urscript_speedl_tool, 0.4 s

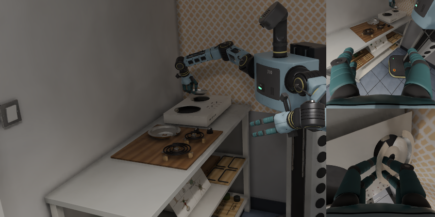R 136 635 2362, 30 91 29, 65 -42 64, 1, tips 19 -9 130, 19 8 131, -19 9 131, -19 -8 131. L 328 471 1210, -31 43 85, 94 2 33, 112, tips 19 66 131, 19 -66 131, -19 -66 131, -19 66 131. Base. Camera 775, -3 30 95, 100 9 0

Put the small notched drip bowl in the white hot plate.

speedl(in_tool([0.005, 0.008, 0.016, 0.00, -0.03, 0.04]), a=5) # right
rq_move(255) # right
set_thumb([0.000, 0.000, 0.000]) # right
set_index([0.000, 0.000, 0.000]) # right
set_middle([0.000, 0.000, 0.000]) # right
set_ring([0.000, 0.000, 0.000]) # right
speedl(in_tool([0.000, 0.000, 0.000, 0.00, 0.00, 0.00]), a=5) # left
rq_move(0) # left
set_thumb([0.000, 0.000, 0.000]) # left
set_index([0.000, 0.000, 0.000]) # left
set_middle([0.000, 0.000, 0.000]) # left
set_ring([0.000, 0.000, 0.000]) # left
set_base([0.000, 0.000, 0.000])
